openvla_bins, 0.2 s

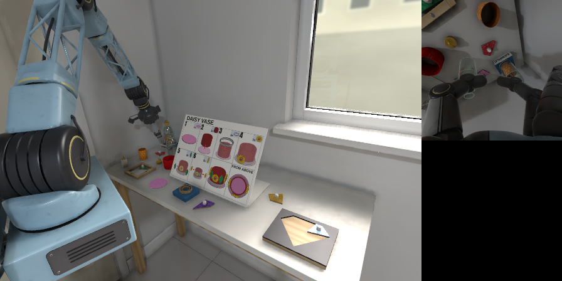R -287 -42 1258, 21 70 69, -40 -58 71, 18, tips 0 -22 158, 30 123 158, 0 19 161, -30 123 158. Camera 1326, -6 -92 -38

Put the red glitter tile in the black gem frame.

126 152 149 108 129 120 30 128 128 128 128 128 128 128 128 128 128 128 128
